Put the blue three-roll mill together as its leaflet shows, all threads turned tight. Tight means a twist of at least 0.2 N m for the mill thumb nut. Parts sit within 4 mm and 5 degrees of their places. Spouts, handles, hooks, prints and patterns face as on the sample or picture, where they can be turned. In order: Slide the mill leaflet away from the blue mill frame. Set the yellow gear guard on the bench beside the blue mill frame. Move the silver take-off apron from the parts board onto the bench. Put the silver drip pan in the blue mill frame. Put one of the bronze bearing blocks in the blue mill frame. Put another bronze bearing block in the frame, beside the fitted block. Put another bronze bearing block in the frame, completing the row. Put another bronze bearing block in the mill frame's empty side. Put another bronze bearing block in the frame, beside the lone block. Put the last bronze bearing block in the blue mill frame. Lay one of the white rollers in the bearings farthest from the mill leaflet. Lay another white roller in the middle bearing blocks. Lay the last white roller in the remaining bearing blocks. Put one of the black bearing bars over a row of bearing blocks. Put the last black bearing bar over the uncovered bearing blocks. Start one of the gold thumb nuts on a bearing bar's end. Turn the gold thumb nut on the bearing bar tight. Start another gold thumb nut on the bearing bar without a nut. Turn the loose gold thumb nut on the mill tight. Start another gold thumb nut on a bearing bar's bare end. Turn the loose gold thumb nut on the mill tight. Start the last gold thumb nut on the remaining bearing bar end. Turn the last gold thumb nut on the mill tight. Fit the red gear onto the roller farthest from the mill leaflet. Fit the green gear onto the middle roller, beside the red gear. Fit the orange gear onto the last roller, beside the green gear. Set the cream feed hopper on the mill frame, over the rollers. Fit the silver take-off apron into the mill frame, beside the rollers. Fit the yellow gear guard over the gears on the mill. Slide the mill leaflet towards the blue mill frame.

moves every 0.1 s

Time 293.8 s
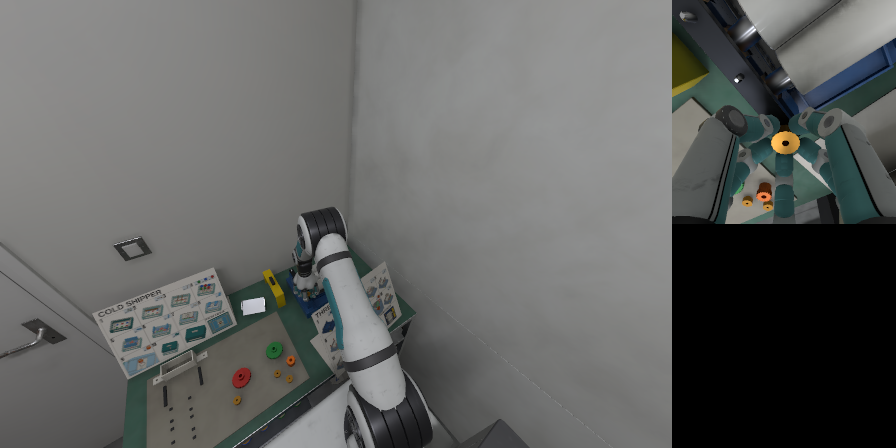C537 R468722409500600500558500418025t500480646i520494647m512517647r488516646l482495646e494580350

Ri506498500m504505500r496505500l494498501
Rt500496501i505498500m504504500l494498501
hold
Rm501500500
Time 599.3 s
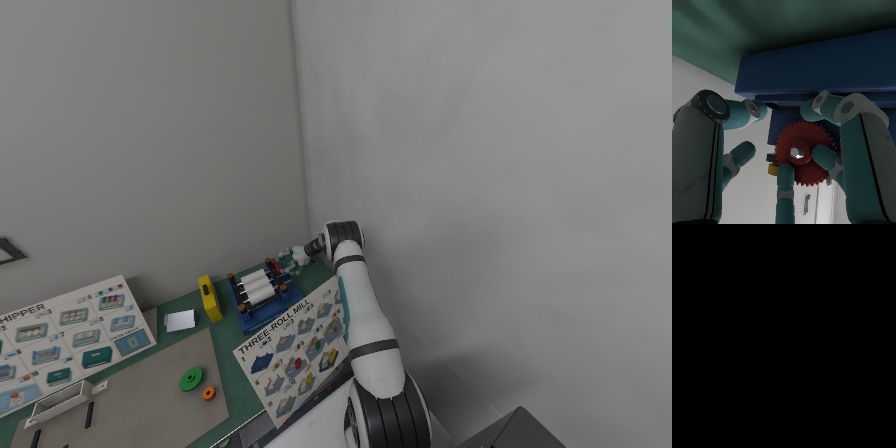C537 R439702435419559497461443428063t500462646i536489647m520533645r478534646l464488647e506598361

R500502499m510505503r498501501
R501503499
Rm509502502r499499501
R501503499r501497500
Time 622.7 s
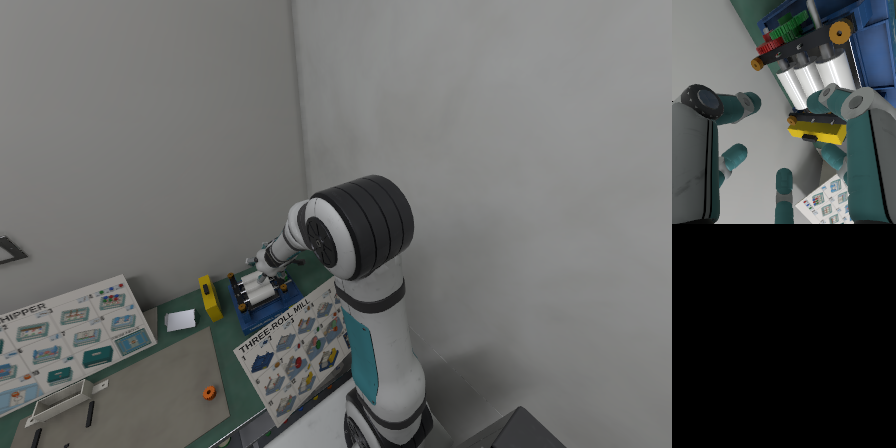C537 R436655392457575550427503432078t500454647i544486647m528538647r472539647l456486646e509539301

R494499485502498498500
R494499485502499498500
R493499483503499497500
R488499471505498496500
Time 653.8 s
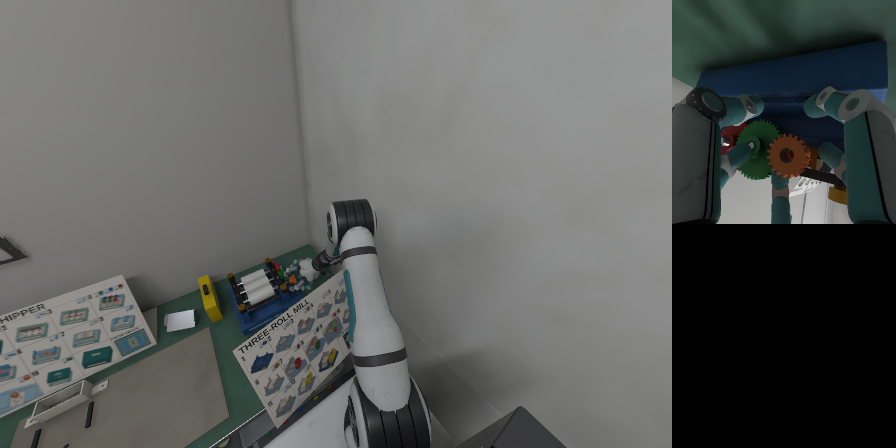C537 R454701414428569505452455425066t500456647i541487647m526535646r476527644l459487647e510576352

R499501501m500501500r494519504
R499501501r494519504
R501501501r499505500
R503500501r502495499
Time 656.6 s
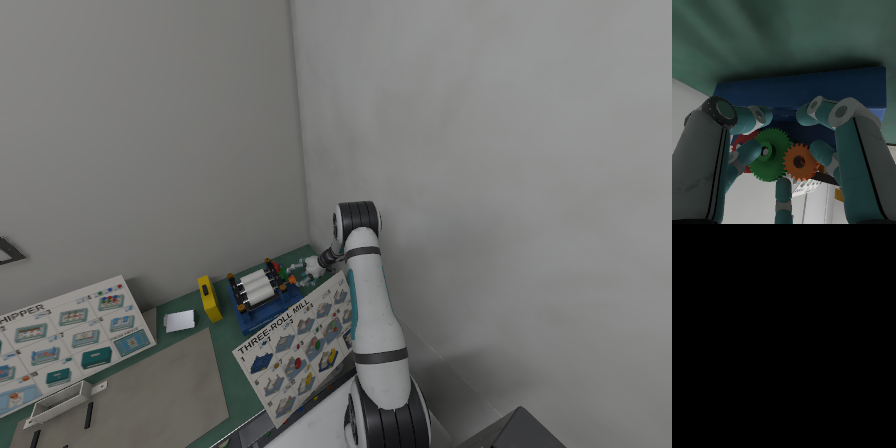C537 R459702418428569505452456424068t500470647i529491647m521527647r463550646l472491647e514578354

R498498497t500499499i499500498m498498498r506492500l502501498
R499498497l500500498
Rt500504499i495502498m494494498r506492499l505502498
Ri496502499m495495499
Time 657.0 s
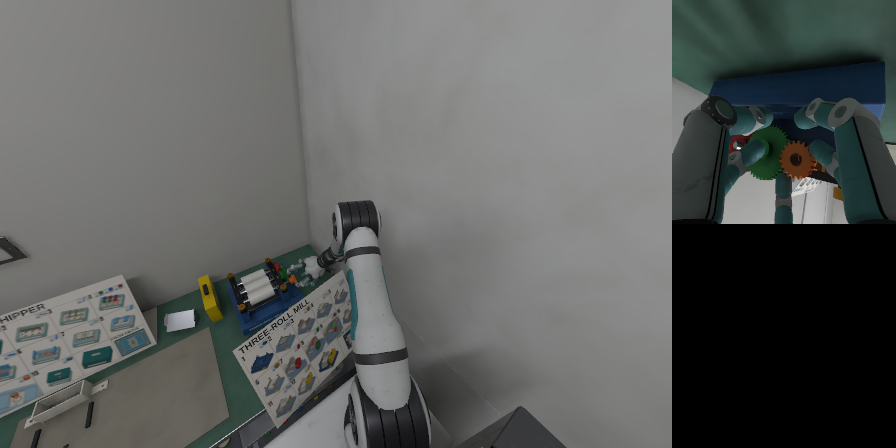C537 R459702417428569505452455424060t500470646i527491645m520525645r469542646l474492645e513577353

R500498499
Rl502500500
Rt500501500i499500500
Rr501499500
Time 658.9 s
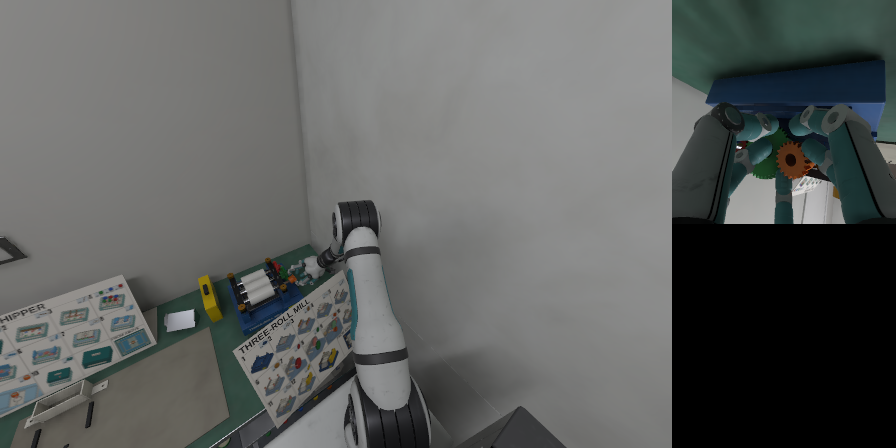C537 R459701417428569505452455424046t500478645i520493644m516520645r473537646l481494644e513577353

Ri499500500
Rr501498500
Rm498499500
R501500500t500493501i507498502m502504501r501499500l493497502
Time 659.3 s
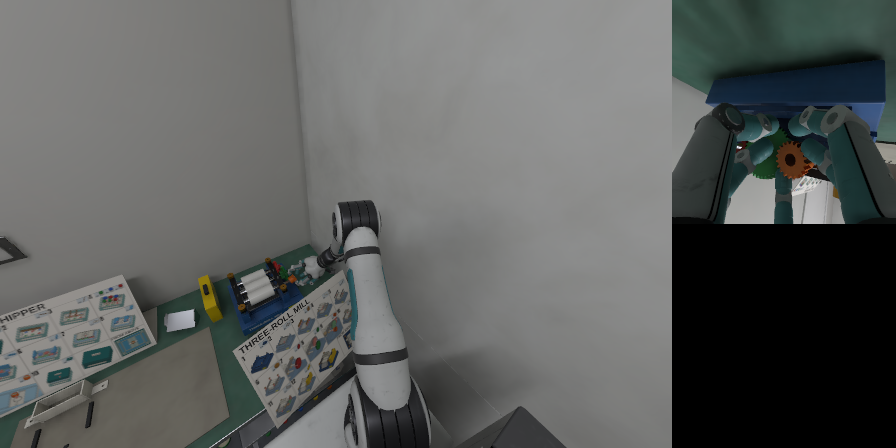C537 R459701417428569505452455424045t500478645i520493644m515520645r473536646l482494644e513577353

R501500501t500483502i517495503m508512502l482494503
R501500502t500479501i521493502m510516501r501500501l477492502
R501499502i517494501m509513501
R501499502t500492500i510497500r501499501
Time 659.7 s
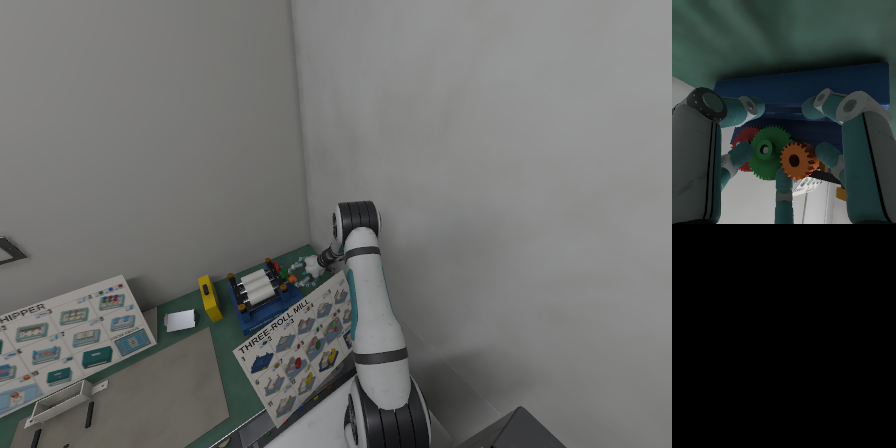C537 R459701419428569505452455424071t500457646i540487647m525534647r473537647l461487647e514577354

R500500501
R500500501r500499500
R501500502
R501500502
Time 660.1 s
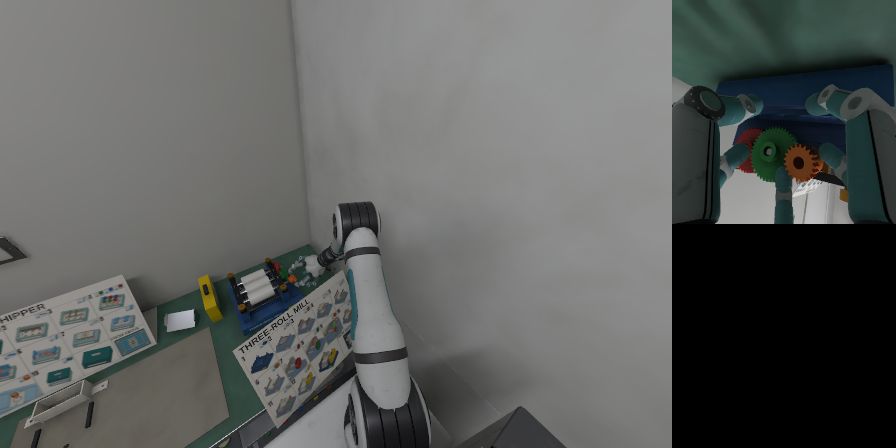C537 R459702420428569505452455424073t500456647i542486647m526536647r474536647l458486647e514578354

R501499501
R501499500
R500499500t500503500i497501500m498498500r502498500l503501500
R499499499t500505500i495501500m497496500r504495500l505502500
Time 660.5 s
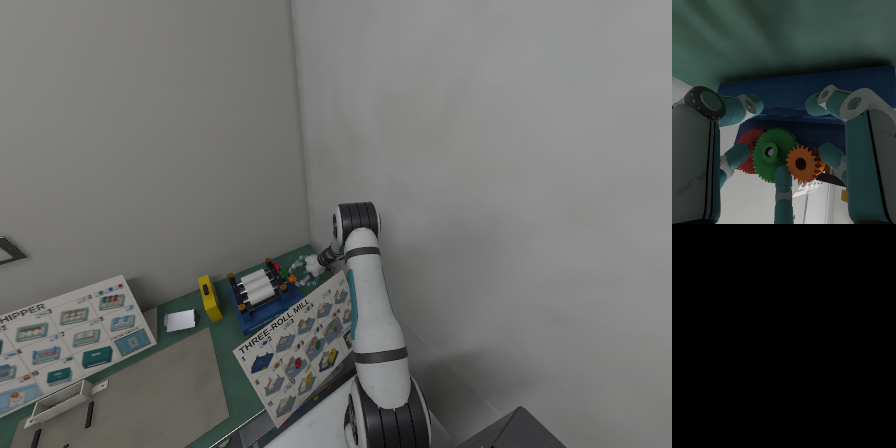C537 R459702420428569505452455424070t500457647i541487647m525535647r474535647l459487647e514579354

R499498498t500505500m497496500
R499497497t500505500i495501500m497496500r503495500l505502500
R499498497t500501500i499501500m499499500r502498500l501500500
R500498497t500503499i495502498m496496498r504495498l505502498
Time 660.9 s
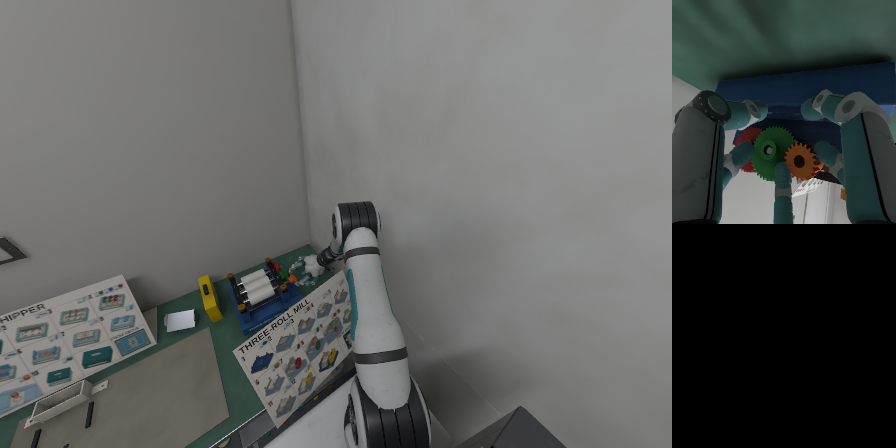C537 R458701419428569505452455424061t500462647i537488647m523531647r477530647l464488647e513578354

Rt500506497i490503496m493492496r508491495l510503496
R500499498t500510497i486504495m491488495r510488494l514504495
Rt500508497
R501500500t500506499i492503498m490490496r510491496l508502498
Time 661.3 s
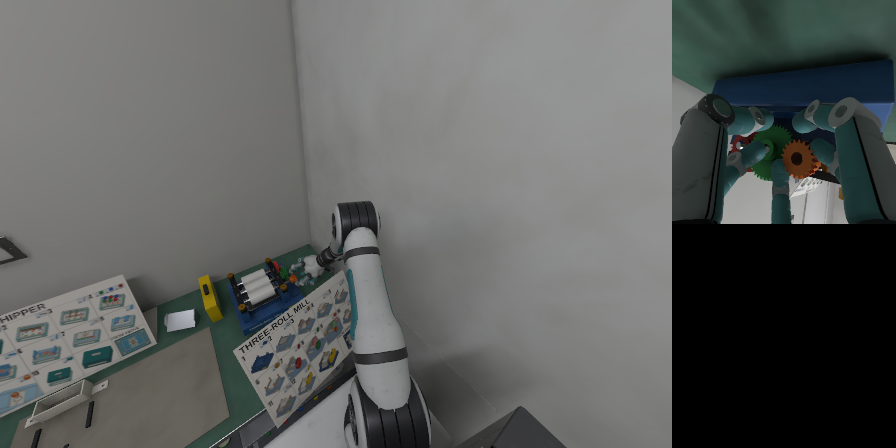C537 R458701419428569505452455424046t500471643i524492642m522524645r479522644l477492642e513578354

R502501500t500493503i509497504m499505502r500506502l490497504
R502501500r499508503
R502501499m499507502r499509503
R501501498m498505501r501508502
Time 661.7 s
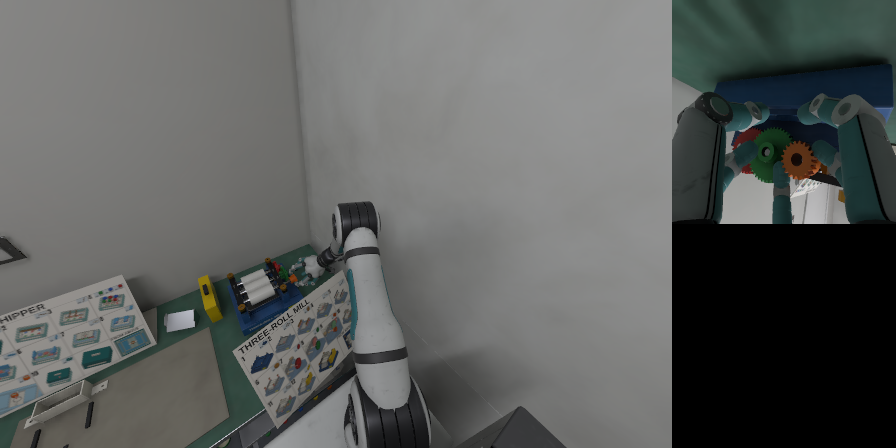C537 R458702419428569505452455424056t500465646i532489646m522529647r476528647l467489646e513578354

Rr503506501
hold
Rr504502500
Rm498500500r505501500
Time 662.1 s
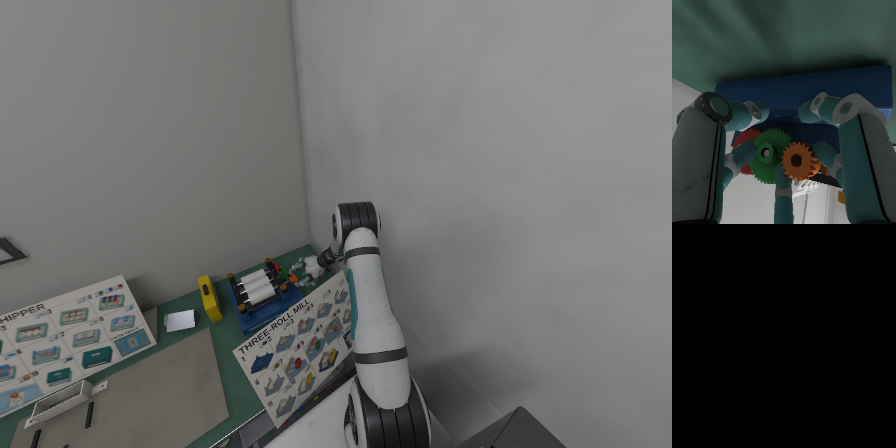C537 R458702419428569505452455424060t500464647i534489646m522531647r476532648l466489646e513578354

hold
Rr505500499
Rm498499500r505500499
R500500498m498499499r506500498
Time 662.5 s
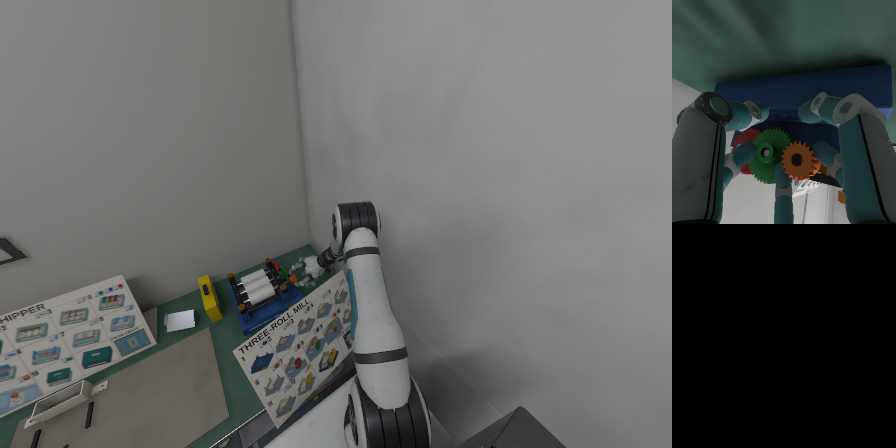C537 R458702419428569505452455424059t500464647i534489646m522531648r477531647l466489646e513578354

Rr506500499
R500500498m498498499r506500499
R498500497r506500499
R497500496m497498499r506500499
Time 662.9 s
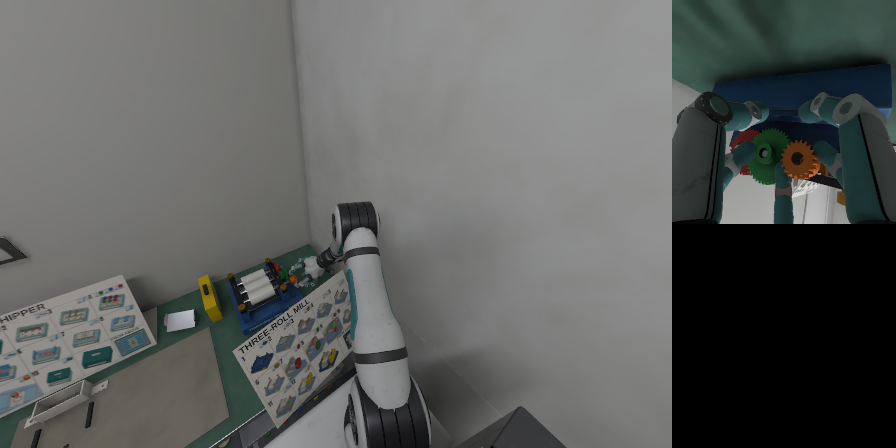C537 R458703418428569505452455424057t500464647i534489646m523530647r478528646l466489646e513578354

R497500496m497498499
R496500496m496498499
hold
R498499497
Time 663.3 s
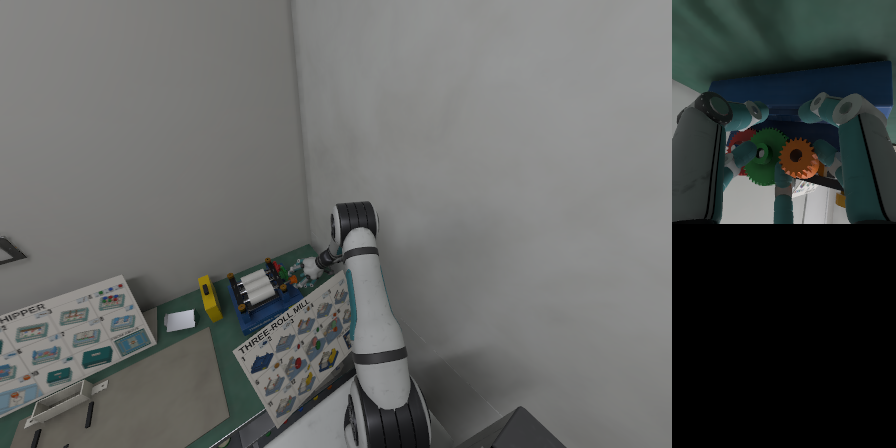C537 R457703417428569505452455424055t500464647i534489646m522528647r479528646l466489646e512578354

Rm495500499r505503500
hold
Rm495501499r505504500
hold
Rm494502500r505505501
hold
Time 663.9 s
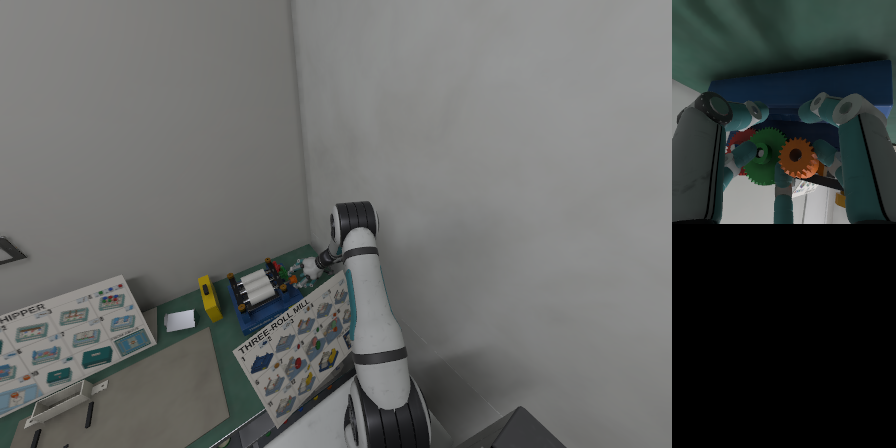C537 R457703417428569505452455424055t500464647i534489646m522528646r479528646l466489646e512578354

R500498499
Rm494502499r505504500
R501498499t500498500i503499501m495504499r503506500l497499501
Rt500494500i506498500m498508499r501509499l494498500
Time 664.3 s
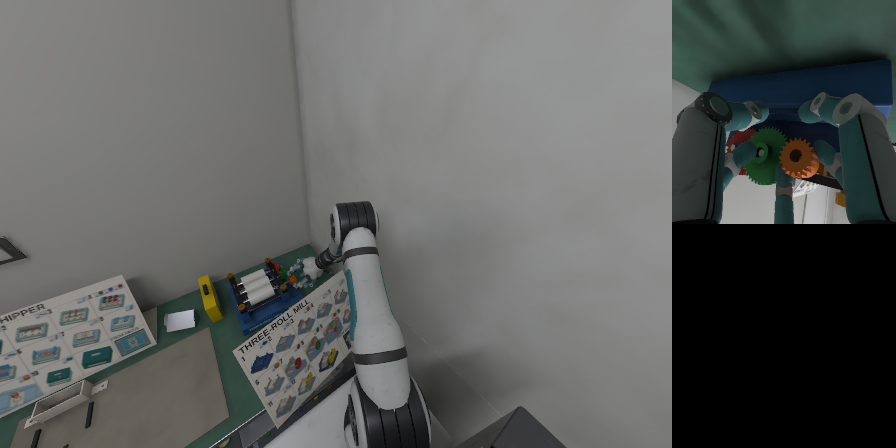C537 R457703417428569505452455424057t500463647i534489646m522529647r479530647l465489646e512578353

Rt500492500i508498500m500510499r499512499l492498500
Rm501510500r498511499l494498500
Ri504499500m502507500
Rm503502500r498507500
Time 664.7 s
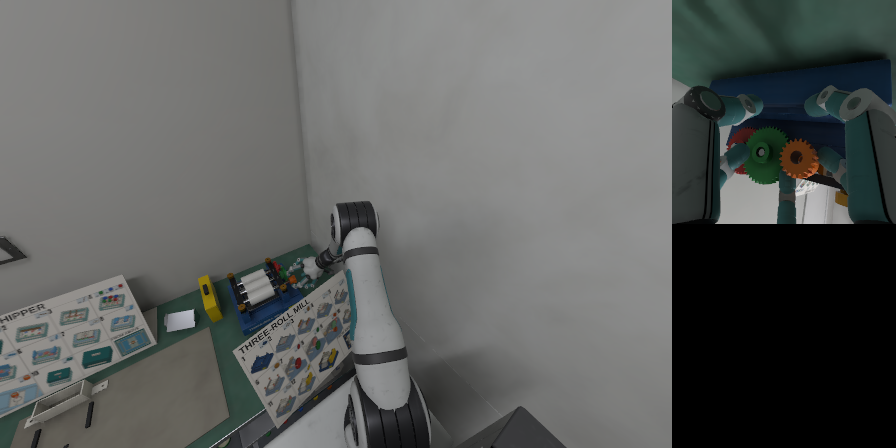C537 R457702417428569505452455424073t500456647i541487646m523539646r477538646l458487647e512578353

R500499500m503498500
R501500501m503496500r498504501
R501501501
R501501501
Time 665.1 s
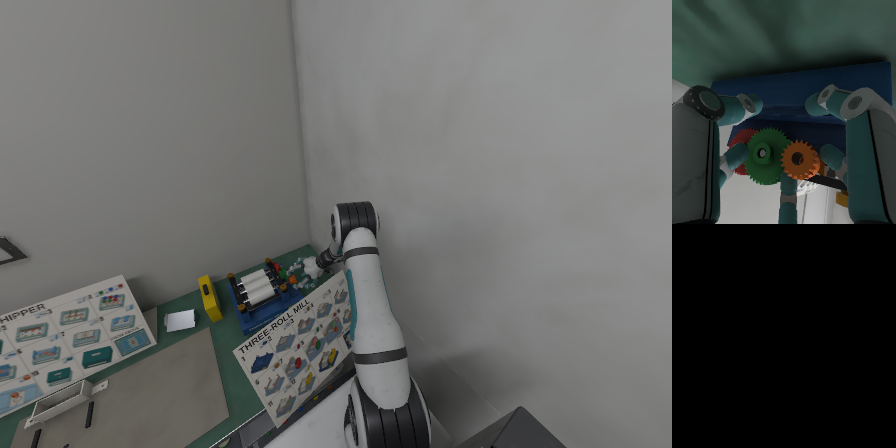C537 R457703418428569505452455424076t500456647i542486646m526537646r477541646l458486647e513578354

R501500502r498501501
R501500502r498499501
R502500502r498498501
R503500501r498497501
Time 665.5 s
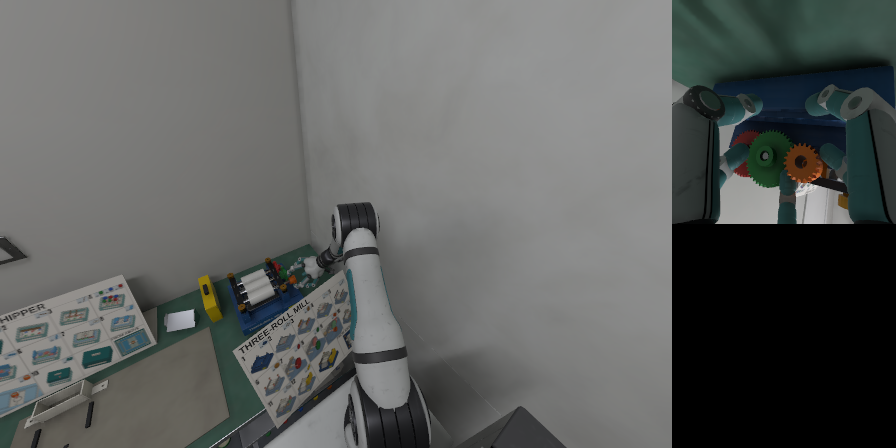C537 R458703419428569505452455424076t500456647i542486646m527536646r475541647l458486647e513579354

R504499502r498495500
R506499503r499496499
R509499505
R510499505
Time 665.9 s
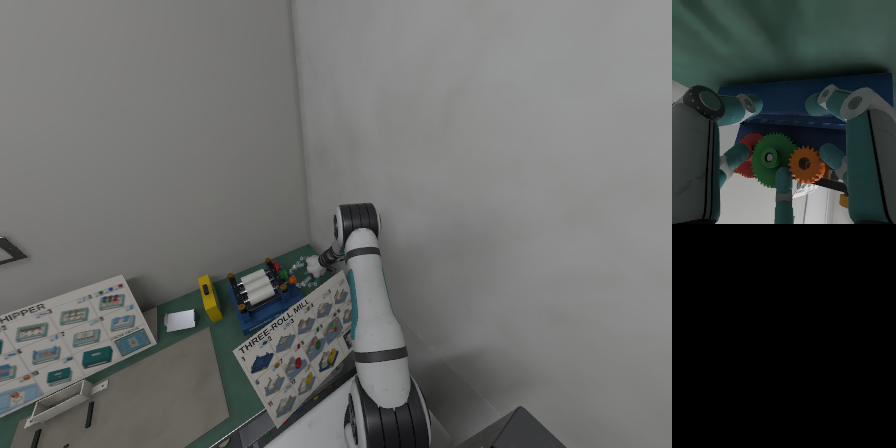C537 R460703421428569505452455424074t500456647i542486646m527536646r473537646l458486647e514580355

R510499505
R507499503
R504499501
hold
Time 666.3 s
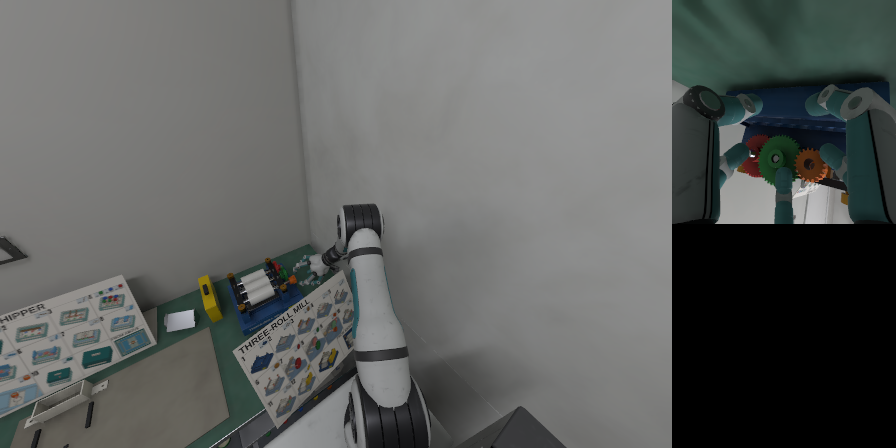C537 R463703422428569505452455424074t500456647i542486646m527536646r473536646l458486647e516581356

hold
Rt500501500l501500500
Rt500504500i496501500m498497500r502497500l504501500
R500499499t500508500i493502500m496495500r504495500l507502500
Rt500510500i490503500m494492500r506492500l510503500
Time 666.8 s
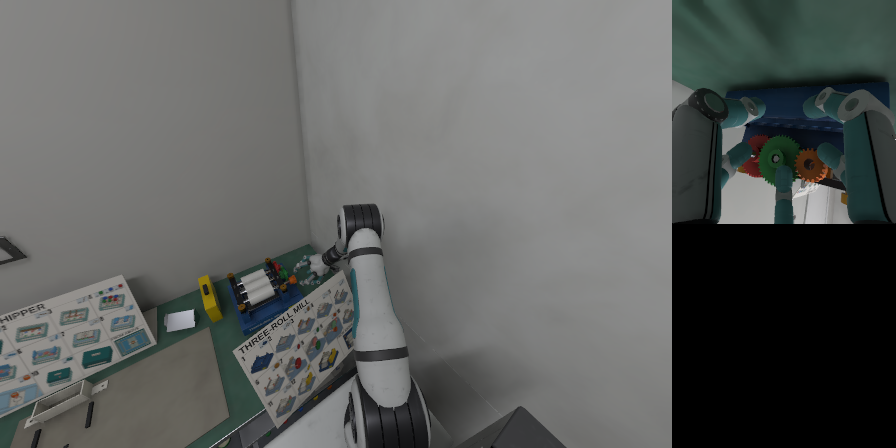C537 R463703422428569505452455424065t500461647i538488646m524533646r476533646l462488647e516581356

Rt500511500i489503500m493491500r507491500l511504500
R500499499t500511500i489504500m493491500r507491500l511504500
Ri490503500m493491500r507491500l510503500
Rt500505500i495502500m497496500r502496500l505502500
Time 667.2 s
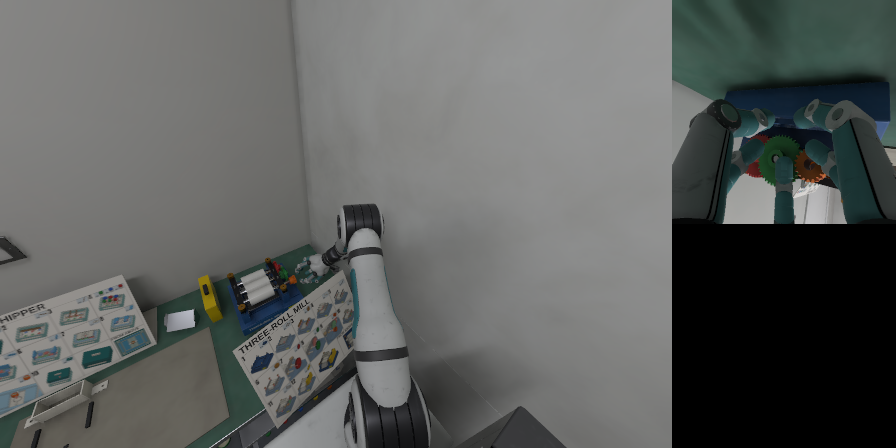C537 R463703422428569505452455424040t500473647i526492647m517523646r483523646l474492647e516581356

Rt500504500i496501500m497496500r503496500l504501500
Rt500502499i498501499m499498499r501498499l503501499
Rt500506497i491503496m495493497r505493497l509503496
Rt500501500i499500500m499499500r501499500l501500500
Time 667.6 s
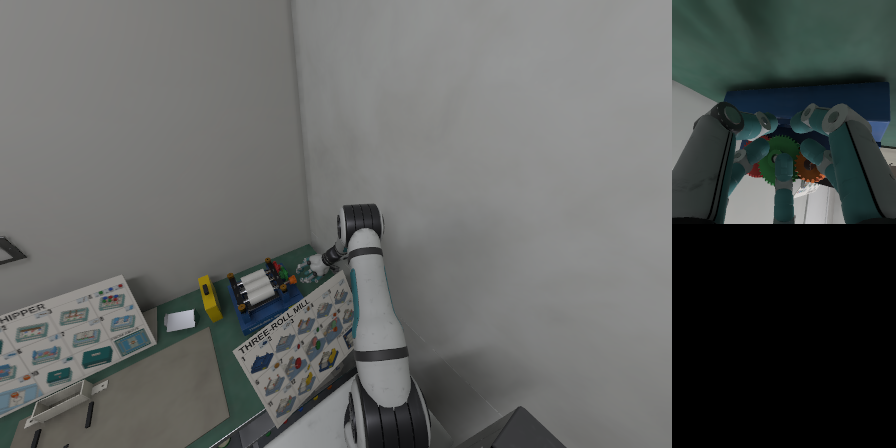C537 R463703422428569505452455424030t500478645i521493645m513519645r486519645l480494645e516581356

Rt500501500i498501500m499499500r501499500l502501500
R500499499t500504499i494502498m497495498r504495498l506502498
R499498498t500499501i502499501m501501501r500501501l498499501
R498498497
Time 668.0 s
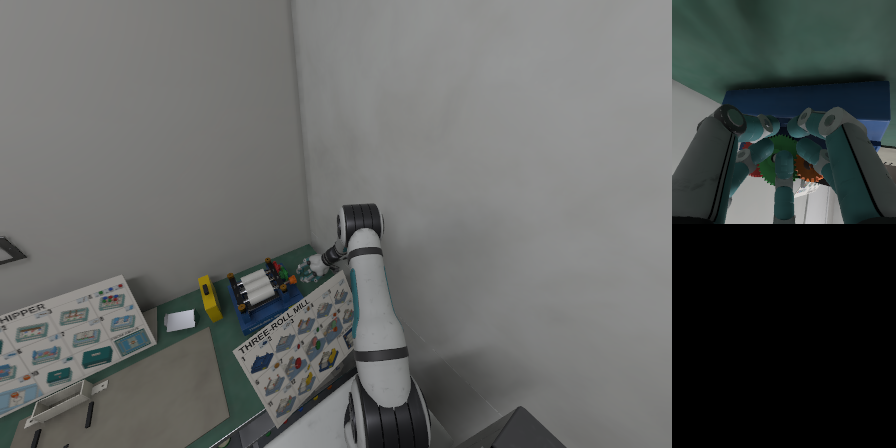C537 R463703422428569505452455424026t500479646i519494645m513517645r488517645l482494645e516580356

R498498496m502503502
R499498496l497499501
R499498497t500499500
R498498497
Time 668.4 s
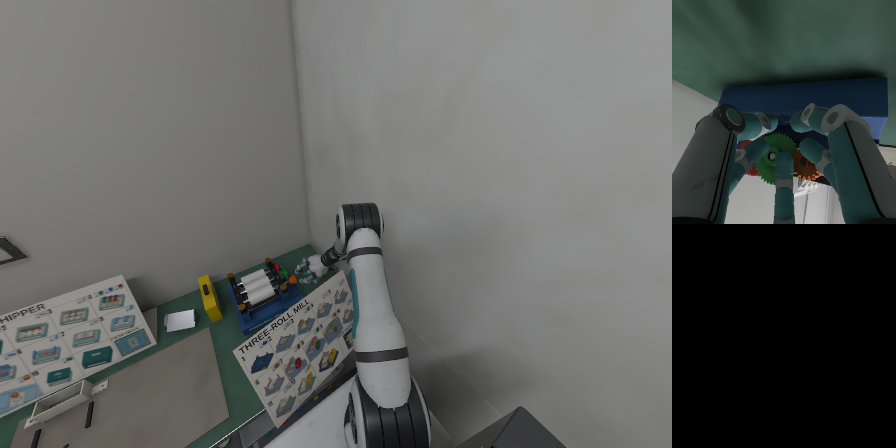C537 R462703421428569505452455424032t500476647i523492646m514519646r486519646l478492647e515580355

R498498497
R498497497
R498497497
R499498496
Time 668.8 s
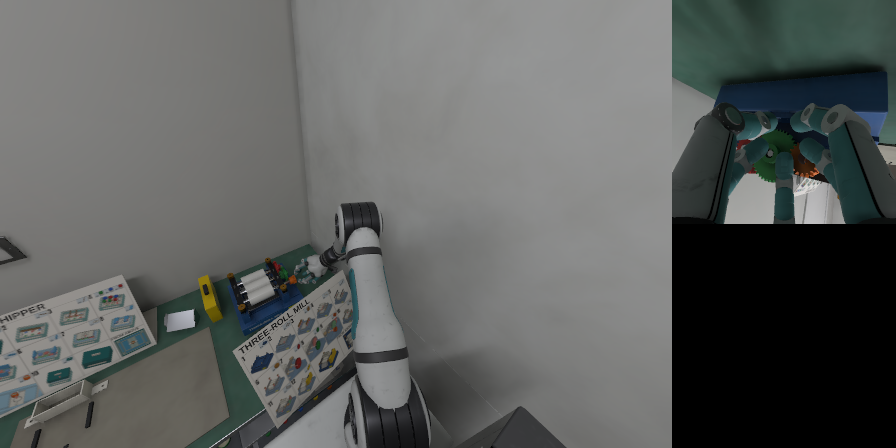C537 R461702420428569505452455424032t500476647i523492646m514519646r486520646l478492647e515579354

R499499496
R498499497
R497498497
R497498496
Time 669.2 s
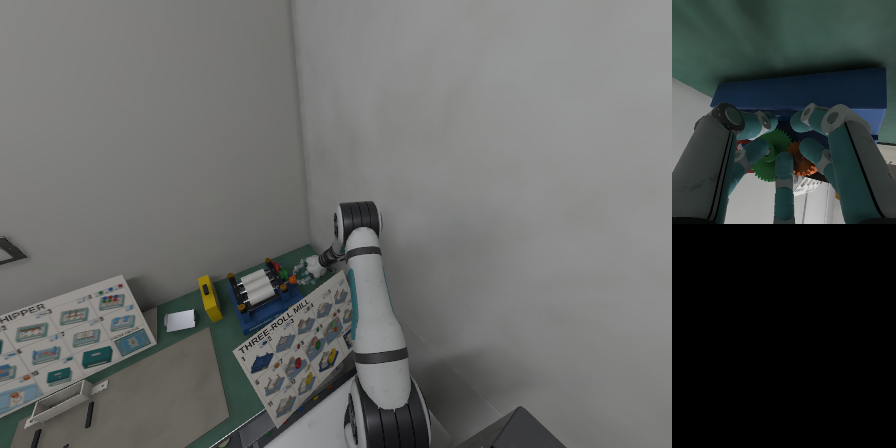C537 R460702419428569505452455424031t500476647i523492646m514519646r487519646l478492647e514578354

R497499496
R497499497
R497498497
hold
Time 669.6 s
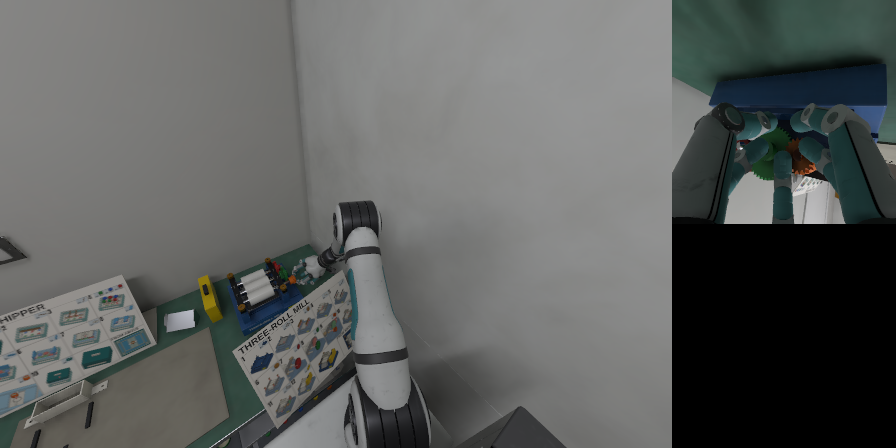C537 R459701418428569505452455424029t500476647i523492646m514517646r486517645l478492647e514577353

R498498498m500502501r499504502
Rm500503501r499505502
Rr499506502
Rm500504501r499506502
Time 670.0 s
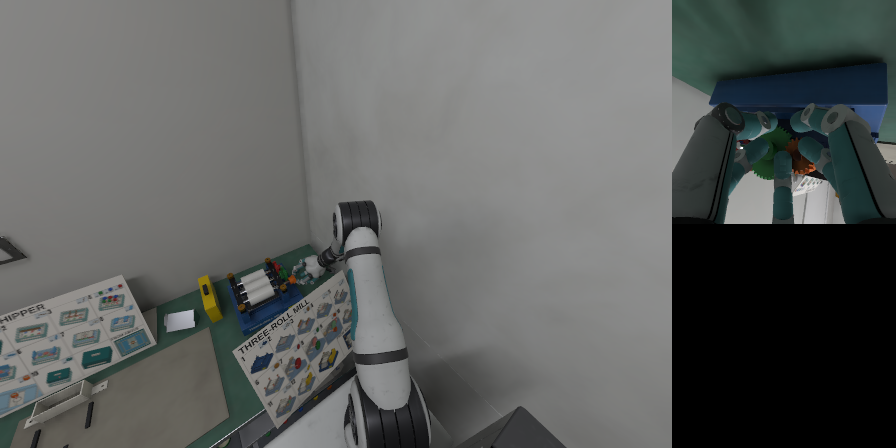C537 R459701418428569505452455424029t500476647i523492646m514517646r486517646l478492647e514577353

Rm500505502
Rr499507502
Rm501506502
R498499497r499507502
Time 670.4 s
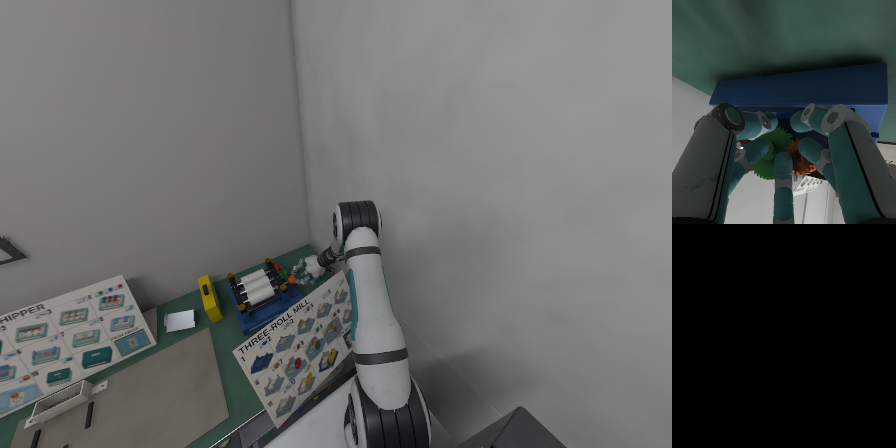C537 R459701418428569505452455424031t500476647i523492646m514518646r486519646l478492647e514577353

R497499497
R496499496m501505502r499506502
R495499495m501505502
R494499495
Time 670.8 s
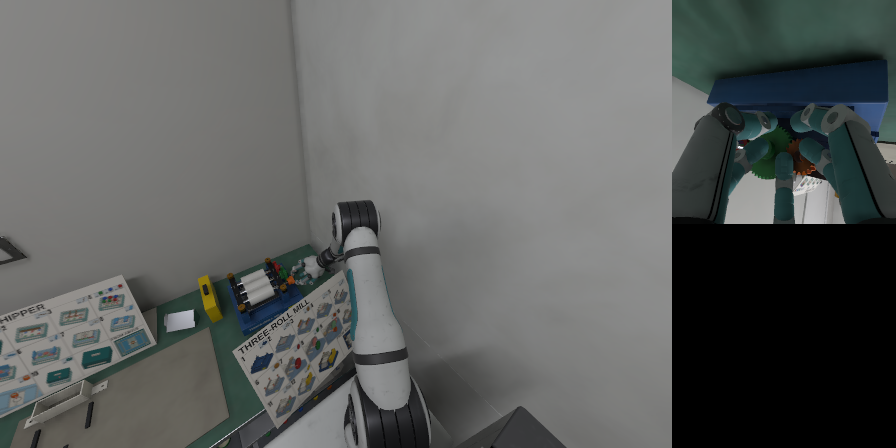C537 R458701417428569505452455424032t500476647i523492646m514519647r486520646l478492647e513577353

R493499495r499505502
R494499495
R496499496m501505501
R497499497
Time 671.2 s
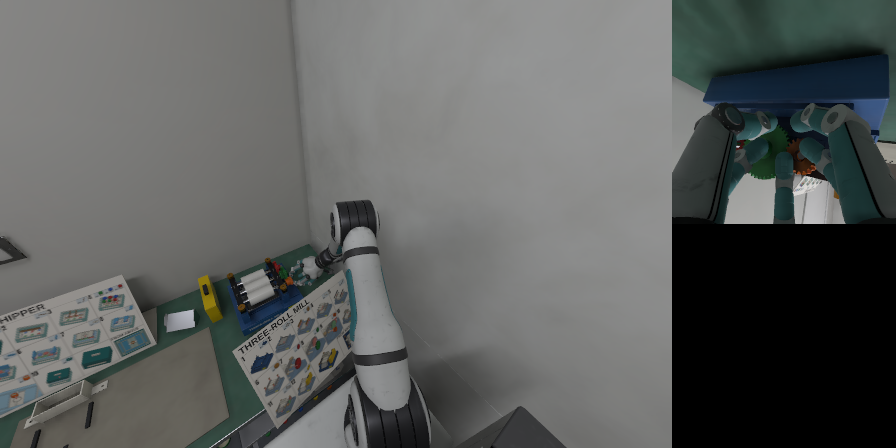C537 R457701417428569505452455424032t500476647i523492646m514519647r486519646l478492647e512577353

hold
Rm501505502r498506503
hold
hold
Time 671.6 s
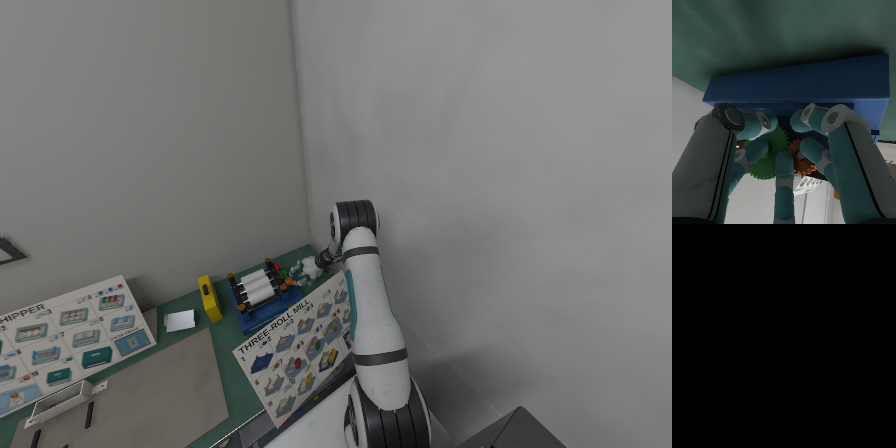C537 R456701416428569505452455424032t500476647i523492646m514520647r487519647l478492647e512576353

hold
R498499497m500505501
R497499497
R495499496
R495499496
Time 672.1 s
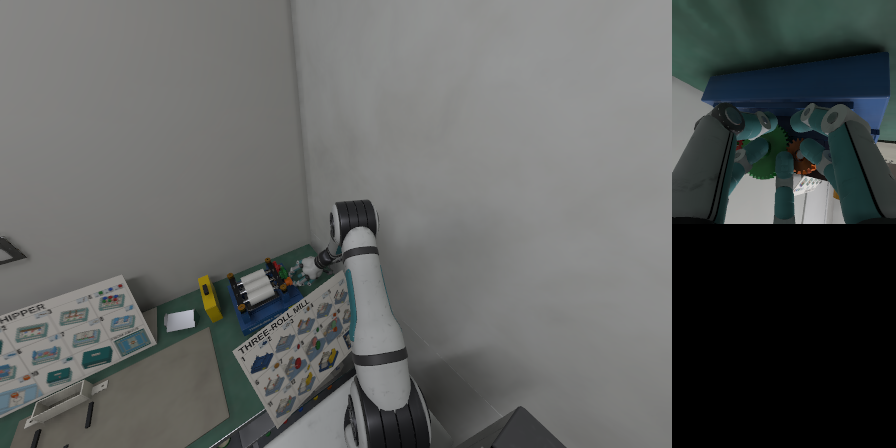C537 R456701416428569505452455424032t500476647i523492646m514520647r487519647l478492647e512576352

R495499496r497506501
R495500496m501504501
hold
R497499497m501503502r497505502
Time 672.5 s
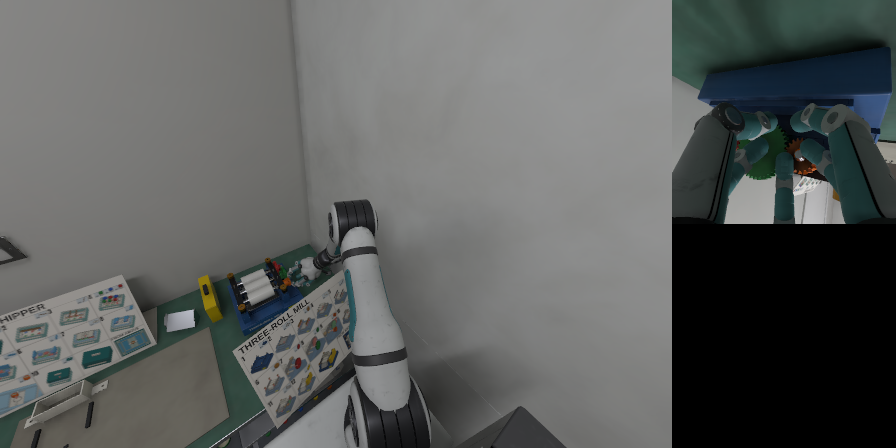C537 R455701415428569505452455424033t500476647i523492646m514521646r486520646l478492647e511576352

R498499497
hold
Rm501502501
Rr498504502
hold
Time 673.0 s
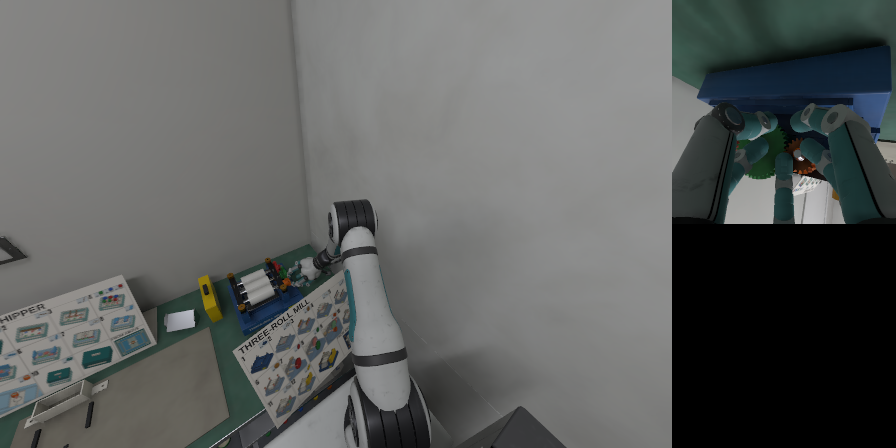C537 R455701415428569505452455424033t500476647i523492646m514520647r485520647l478492647e511576352

R500499499
R503499501
R507496504m501501500
R512493507m500498499r500501500
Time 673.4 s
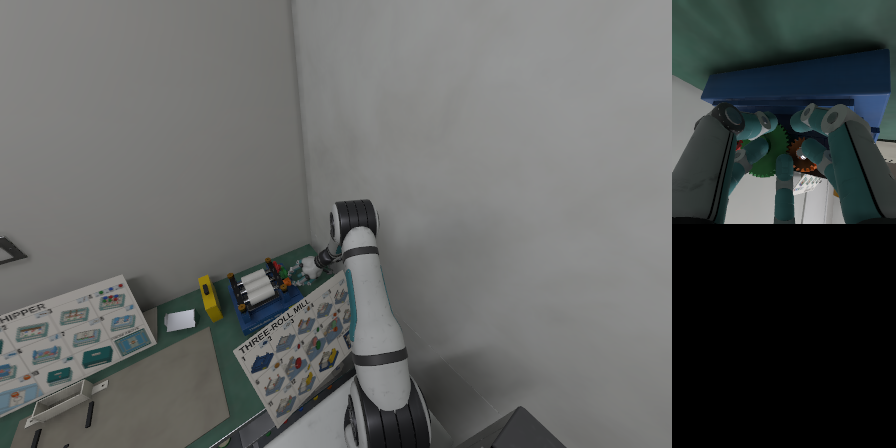C537 R457700417428569505452455424037t500476647i523492646m515522648r484523649l477492647e512576352

R512491507r502497498
R509492505m499498499r502496498
R505495502
hold
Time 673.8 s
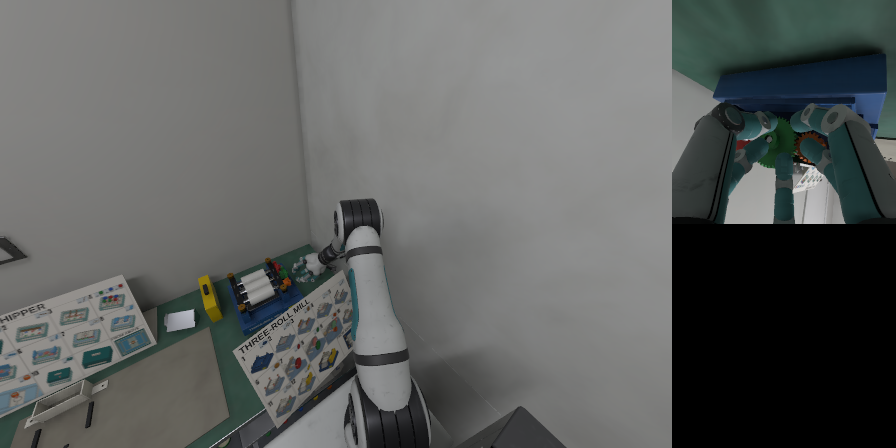C537 R460698419428569505452455424033t500476647i523492646m514520647r486520647l477492647e514575352

hold
R500499501t500499500i501500500l499500500
R498500503t500496500i504499500m502503500r498503500l496499500
R495502505t500492500i507498500m505506500r496506500l492498500
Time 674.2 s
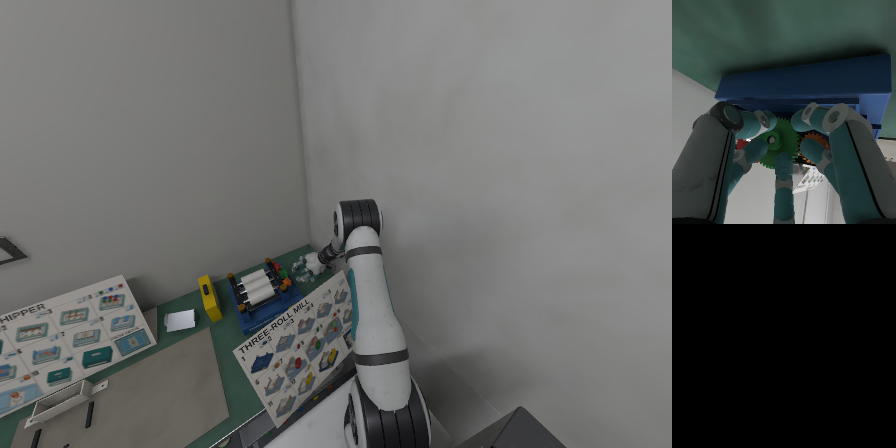C537 R459698420428569505452455424036t500474647i525492646m515521647r485521647l476492647e514576353

R493503507t500490500i510497500m506509500r494508500l490497500
R492503509t500489500i511496500m507510500r493510500l489496500
R491503509t500492500i509497500m506508500r494508500l491497500
R491504509t500495500
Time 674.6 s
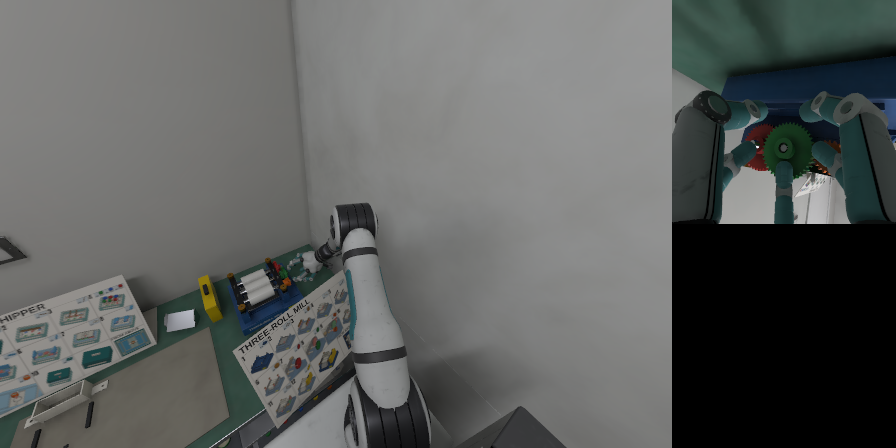C537 R455700424428569504452455424060t500462647i536488646m522531647r478531647l464488647e512580355

R492504510m502502500
R492504509
R491503507
R492502504
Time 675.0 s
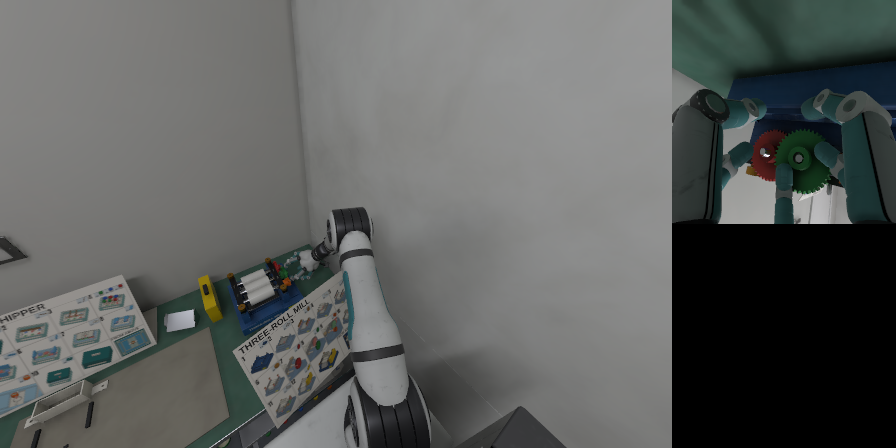C537 R451702428428569504452455424063t500460647i537488646m523532647r477532647l462488647e510584356

R493501502
R494500499
R495499496
R496498496
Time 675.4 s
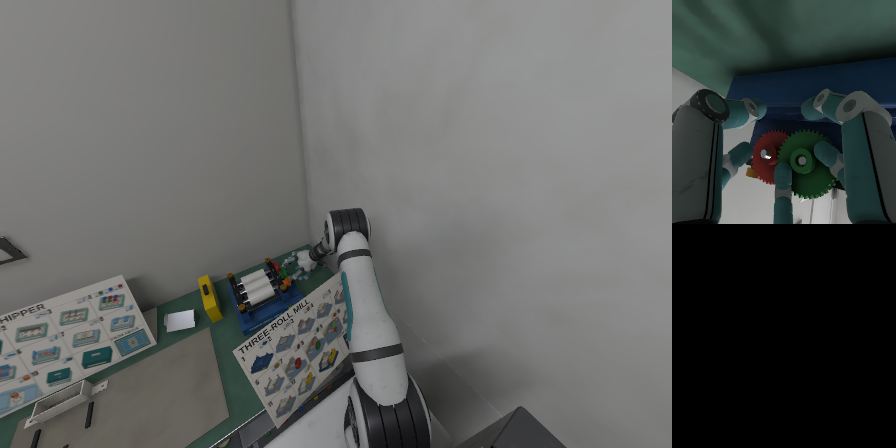C537 R449702428428569505452455424061t500460647i537488646m523530646r477530646l462488647e509585356

R496499496
Rm500502500
Rm500503501r499504501
Rm501504501r499505501
hold
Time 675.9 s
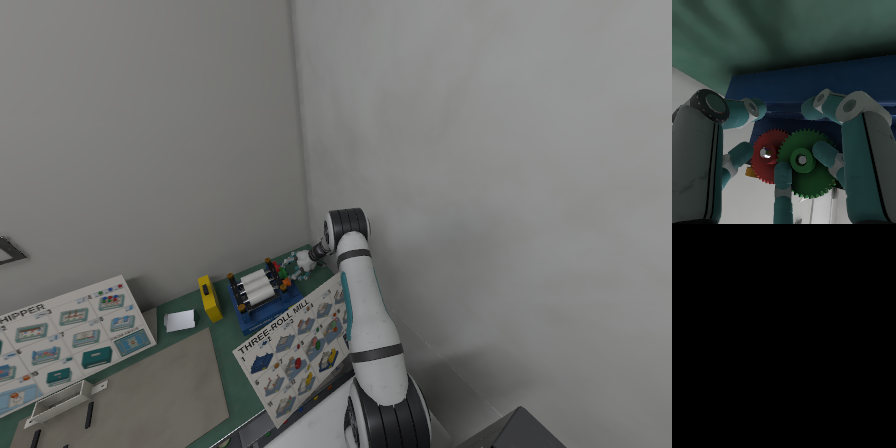C537 R448702428428569505452455424060t500460647i537488646m522530646r477529646l462488647e508585356

Rm501504501r499506502
Rm501505501r498506502
Rr498507502
Rm502505501
R497499496m502505501
Rm502506501r498508501
hold
R497500496m502506501
Rm503507501r497509502
